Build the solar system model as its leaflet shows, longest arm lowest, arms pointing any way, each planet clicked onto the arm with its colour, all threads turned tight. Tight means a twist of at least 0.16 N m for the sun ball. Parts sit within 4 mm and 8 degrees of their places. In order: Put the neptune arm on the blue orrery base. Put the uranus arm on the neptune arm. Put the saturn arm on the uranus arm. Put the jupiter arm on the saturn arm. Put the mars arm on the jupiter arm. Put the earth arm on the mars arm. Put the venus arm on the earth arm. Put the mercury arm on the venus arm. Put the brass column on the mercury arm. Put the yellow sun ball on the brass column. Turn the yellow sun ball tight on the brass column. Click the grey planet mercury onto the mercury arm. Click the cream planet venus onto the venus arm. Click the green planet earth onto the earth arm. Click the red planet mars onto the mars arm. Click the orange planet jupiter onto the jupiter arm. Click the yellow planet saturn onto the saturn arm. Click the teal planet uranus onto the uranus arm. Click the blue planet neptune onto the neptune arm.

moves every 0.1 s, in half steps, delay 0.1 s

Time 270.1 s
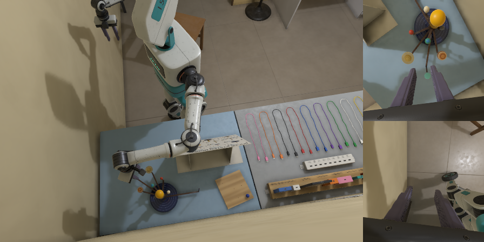C566 R371774522500600500600500505052e420725576 L437780296504600498469499405034e504724322

L621534485501518494500
L620534483500516496500
L620534483500516496500
L620532483500518496500
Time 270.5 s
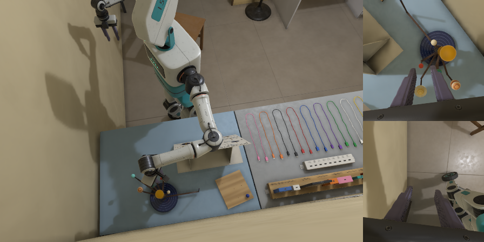C566 R371773522500600500600500505052e420725576 L464787292506600496456499410034e527728325

L620532483500518496500
L620532483500518496500
L618532484498518497500
L617532482498516497500
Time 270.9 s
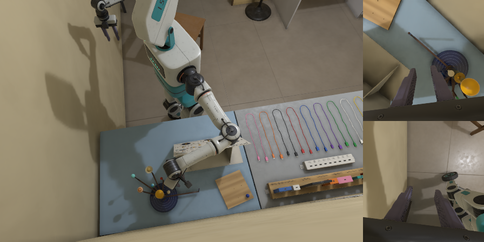C566 R371773522500600500600500505052e420725576 L490794288508599494444499417034e547730334

L619532481498516497500
Re500498500 L619532481498518497500e558508551
L620530483498518497500e554508551
L618532484498518497500e547504551
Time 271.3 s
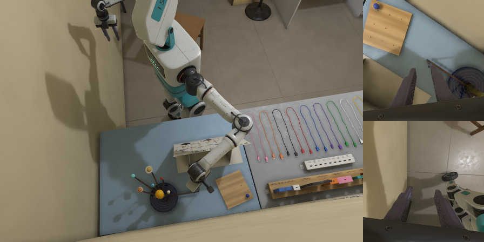C566 R371773522500600500600500505052e420725576 L517801284509599491433500426034e561731346

L618532484497518495500e539504546
L617532482498516497500e533502541
L619532481498516497500e526502538
Re498502501 L619530481496518498500e523506533
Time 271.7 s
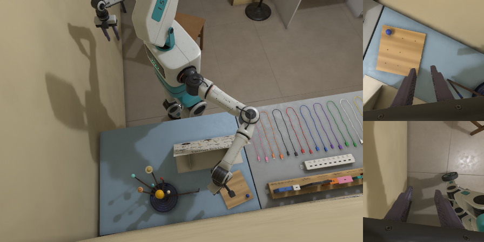C566 R371774522500600500600500505052e420726576 L543809280510599489424500435034e568732355

L617530482496518498500e517508527
L617532482495518496500e512508519
L614534482495518496500e506514510
L605546483496518498500e499520503
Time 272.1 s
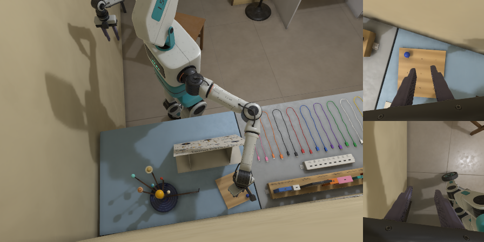C566 R371774522500600500600500505052e419726576 L569816276510598485416500446034e571734360

L587562485496520498500e493526493
L548568490496516498500e491528489
L514560496496510498500e493524493
L498536497498506497500
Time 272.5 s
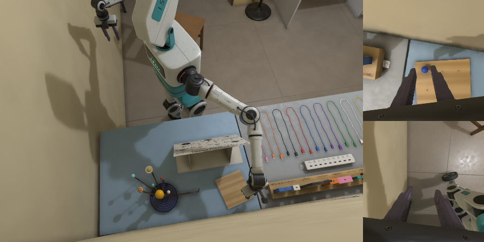C566 R371773522500600500600500505052e419726576 L582830274508598482410500457034e569740358

L497512499499502498500
hold
hold
L498528501
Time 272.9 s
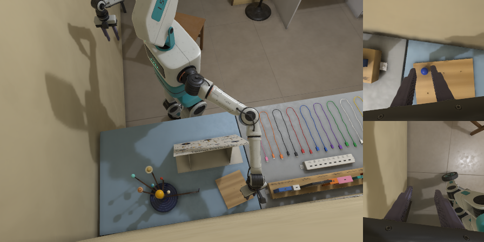C566 R371773522500600500600500505052e419726576 L581831274509598481409500457034e569741358

L498554501
L499552498
L499536498
L500518500
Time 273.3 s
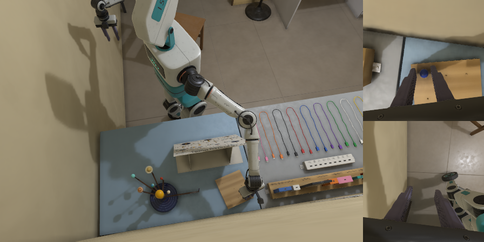C566 R371773522500600500600500505052e419726576 L581842274509598481410500457034e567745355

hold
hold
L500500500500500500466
hold
hold
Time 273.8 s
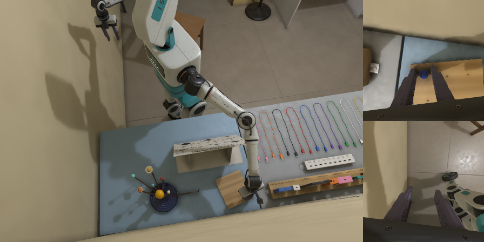C566 R371773522500600500600500505052e419726576 L581842274509598481410500457032e566745355

hold
hold
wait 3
L496466500500498500500e510488512
L487432501500494500500
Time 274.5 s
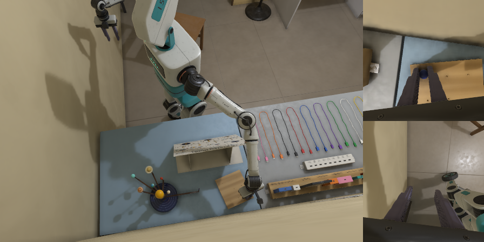C566 R371773522500600500600500505052e419726576 L581842274509598481410500457019e567744356

L458420505500484500500
L426418507500474500500e514460510
L407418507503472501500e505468504
L406420508503472501500e497476492
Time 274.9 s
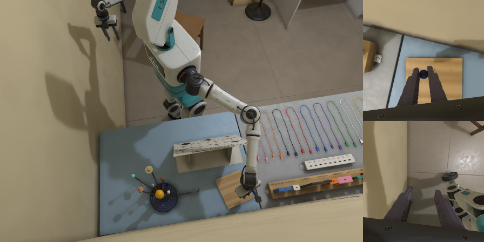C566 R371774522500600500600500505052e419726576 L569823275512598482417500445019e570735359

L406422508501472502500
L404422509501470502500
L404422509501470502500
L404422509502472499500e475494464
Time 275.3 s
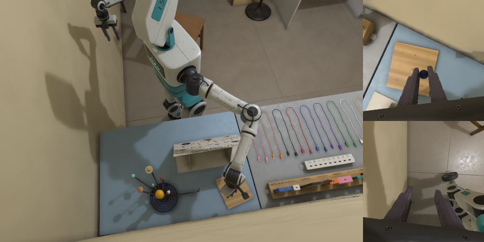C566 R371773522500600500600500505052e419726576 L549806277515598485431499428019e568731355

L404422509502472499500e466500455
L404422509501472502500e460496449
L404420509501472502500e452496447
L404424509502470499500e442496442
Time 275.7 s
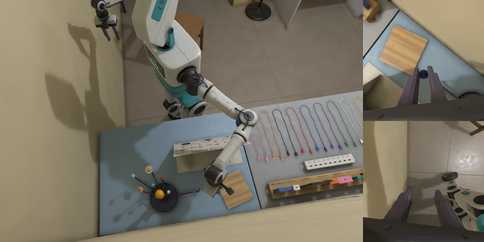C566 R371773522500600500600500505052e419726576 L528788279517598489448499415019e560730345

L403434508502466499500e432494442
L410458508500460500500
L449524506500460500500
L492588503500464500500
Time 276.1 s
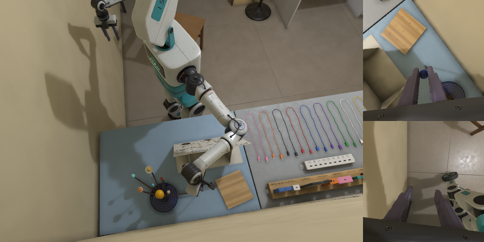C566 R371774522500600500600500505052e419726576 L508777281520598494473500404019e547729334

L514596500499474503500
L516574499499482503500
L509538499
L503512501
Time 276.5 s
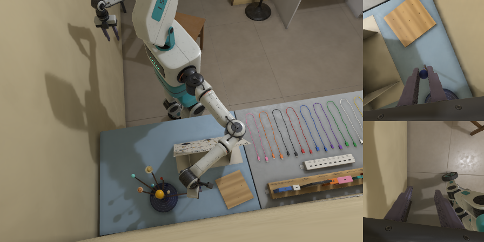C566 R371773522500600500600500505052e419726576 L510795281521598499491500400019e549730335

hold
hold
L498518501
L498536501
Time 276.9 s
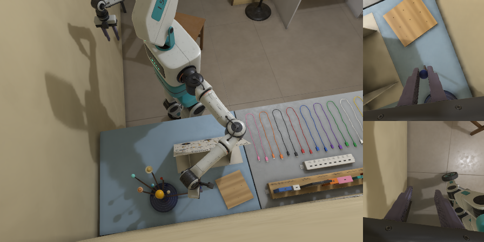C566 R371773522500600500600500505052e419726576 L510796281521598498491500400019e549730336

L498536501
L500528500
L500522500
L501518502
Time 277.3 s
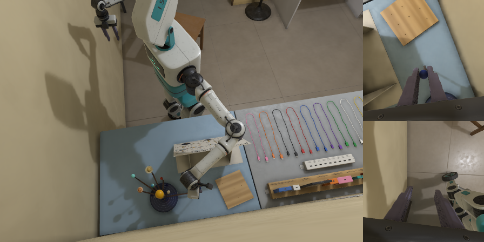C566 R371773522500600500600500505052e419726576 L510803281521598498491500400019e549730335

L503516501499500503500
L503512501
L503506501
hold
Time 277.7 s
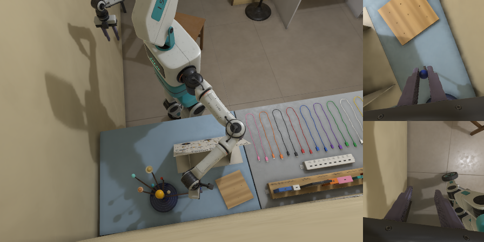C566 R371773522500600500600500505052e419726576 L510806281520598498491500400019e549730336

hold
hold
L503514501499500503500
L506524501499500506500
L503524501
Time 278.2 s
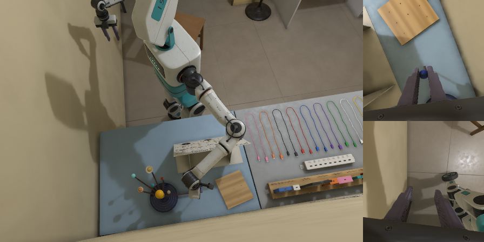C566 R371774523500600500600500505052e419726576 L511807282518598497491499400019e551729337

hold
L497506499503500498500
L493494497502500496500
L494492499501500494500
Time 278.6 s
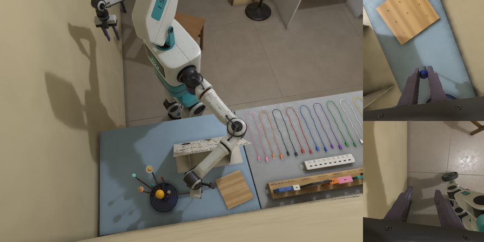C566 R371774523500600500600500505052e419726576 L511807282518598498492499400019e550729336

L496492500
L497488499
L500484500502500499500
hold
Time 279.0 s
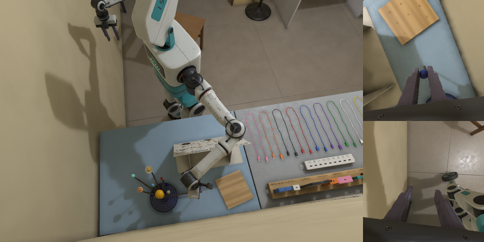C566 R371773522500600500600500505052e419726576 L509805281520598498491500400019e549730335

L504494500
hold
L506496501
hold
L506502501
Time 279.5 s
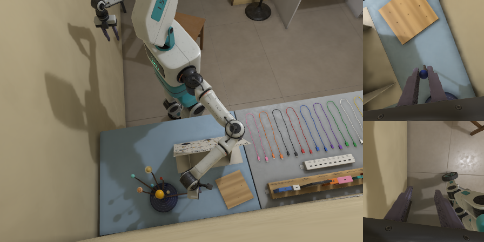C566 R371773522500600500600500505052e419726576 L509804281520598498491500400019e548730335

L506508501499500498510
L506508501
hold
hold
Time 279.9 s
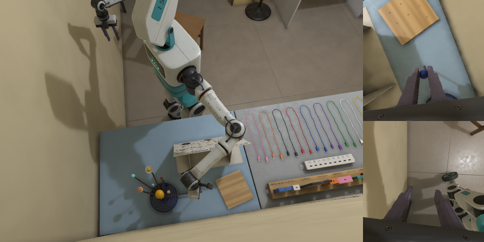C566 R371773522500600500600500505052e419726576 L510806281520598498491500400029e549729335

hold
hold
L498494501
L492468503
L489438509500500500540
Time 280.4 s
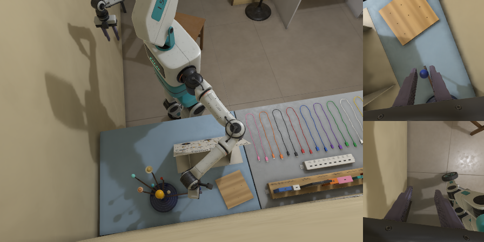C566 R371773522500600500600500505052e419726576 L509803282521598498491500400029e549729335

L493420538500500500540e519502511
L498412568500500500540e532504520
L502414584502498499540e532504524
L503420586502498499540e526502522
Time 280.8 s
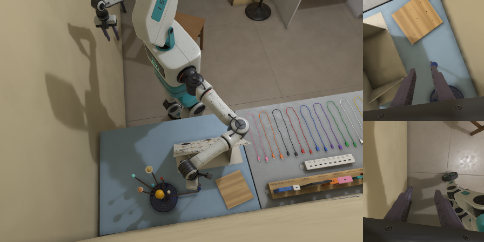C566 R371773522500600500600500505052e419726576 L508784294520598497492499400057e555730340

Re502498499 L503436572502500499520e522492519
L504452554e515480516
L503476531e504482507
L499494510
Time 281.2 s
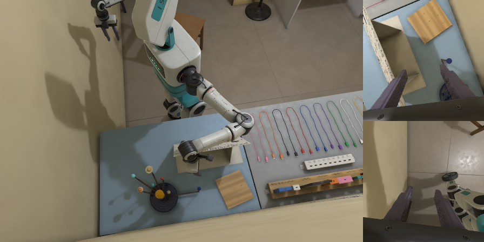C566 R371774522500600500600500505052e419726576 L509773306521598497491499400077e558727343

hold
hold
hold
hold
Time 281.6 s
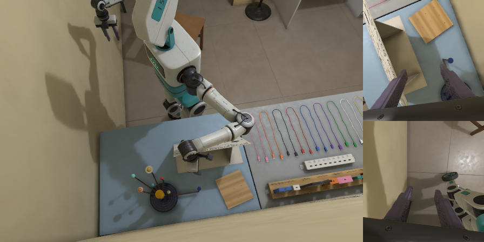C566 R371773522500600500600500505052e419726576 L509773306521598498492500400077e558727343

hold
hold
hold
hold
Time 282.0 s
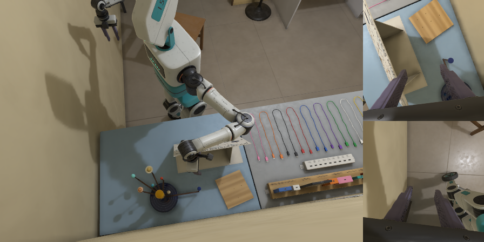C566 R371773522500600500600500505052e419726576 L509773306521598498492500400077e558727343

hold
hold
hold
hold
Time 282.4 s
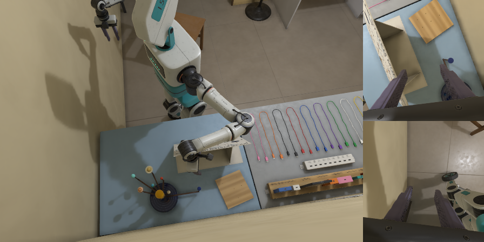C566 R371773522500600500600500505052e419726576 L509773306521598498492500400077e558727343

done
